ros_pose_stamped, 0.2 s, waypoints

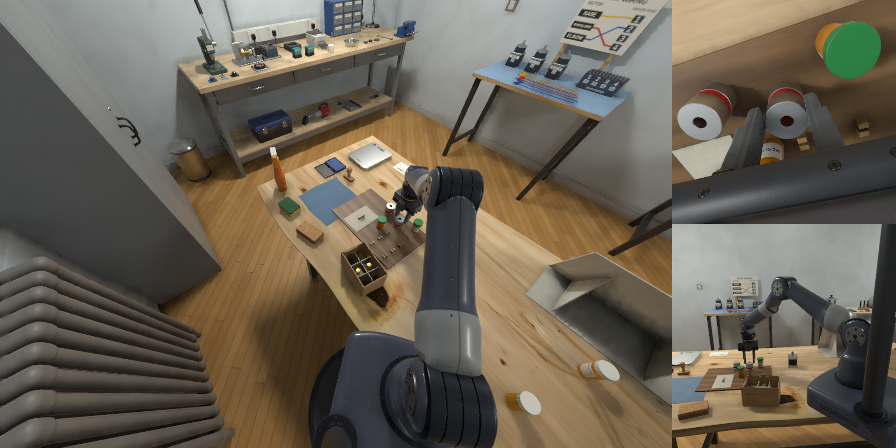R 673 75 70, 0 0 -100, -61 -79 0, 39. Base. Camera 14 175 810, 58 17 -79, 28 -96 0
pose: {position: {x: 0.6725, y: 0.0755, z: 0.0700}, orientation: {x: 0.947, y: -0.321, z: 0.001, w: 0.000}}
gripper: {position: 0.0391}
base: {forward: 0.0000, left: 0.0000, turn_left: 0.000}

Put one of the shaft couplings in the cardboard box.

pose: {position: {x: 0.6725, y: 0.0758, z: 0.0901}, orientation: {x: 0.947, y: -0.321, z: 0.001, w: 0.000}}
gripper: {position: 0.0296}
base: {forward: 0.0001, left: -0.0001, turn_left: 0.001}
